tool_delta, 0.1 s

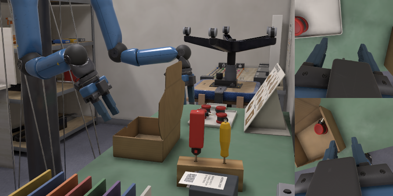R -124 306 1132, 48 88 -3, -51 26 -82, 35. L 185 366 1588, 10 99 -12, -56 -5 -83, 72. Base. Camera 486, 0 22 98, 100 0 0

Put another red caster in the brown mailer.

R500501500500500500500 L500501500500500500500 B498526476
